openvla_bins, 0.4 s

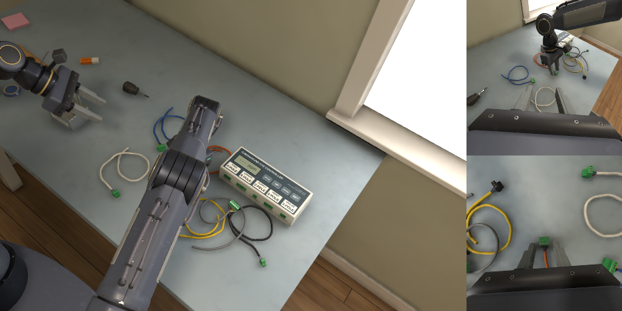R -143 63 1136, -32 78 53, -79 -53 31, 36. L -334 -112 993, 70 41 58, 3 80 -60, 46. Camera 969, 9 -60 -79

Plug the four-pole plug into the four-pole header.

128 128 128 128 128 128 0 128 128 128 128 128 128 106
